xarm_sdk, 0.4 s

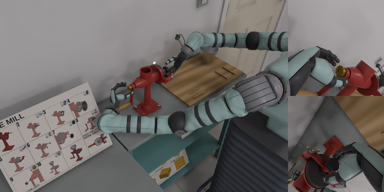R 521 173 1015, -1 100 -1, 1 -1 -100, 49, tips 13 9 105, 20 70 106, 5 71 105. L 521 408 1011, 0 -100 1, -99 0 -10, 42, tips 13 -12 104, 20 -66 105, 6 -67 105. Base. Camera -227 931 1779, 58 -47 -67, -63 -77 0
right.set_servo_cartesian([521.3, 173.2, 1015.3, -90.4, -0.7, 0.4])
right.set_gripper_position(519)
right.move_thumb(12.5, 8.7, 104.9)
right.move_index(19.7, 70.2, 105.7)
right.move_middle(5.5, 70.9, 105.1)
left.set_servo_cartesian([521.4, 408.5, 1011.2, -87.1, -84.0, 177.1])
left.set_gripper_position(441)
left.move_thumb(12.8, -11.8, 104.4)
left.move_index(19.9, -65.8, 104.9)
left.move_middle(5.6, -66.8, 105.1)
base.move(0.0, 0.0, 0.0)

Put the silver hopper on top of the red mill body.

right.set_servo_cartesian([520.7, 159.3, 1015.5, -90.7, -1.1, 0.4])
right.set_gripper_position(522)
right.move_thumb(12.3, 8.4, 104.9)
right.move_index(19.6, 70.4, 105.7)
right.move_middle(5.5, 70.8, 105.7)
left.set_servo_cartesian([516.9, 421.4, 1011.7, -99.2, -82.0, 189.2])
left.move_thumb(12.6, -12.0, 104.4)
left.move_index(19.9, -65.6, 104.8)
left.move_middle(5.8, -67.2, 105.3)
base.move(0.0, 0.1, 0.0)
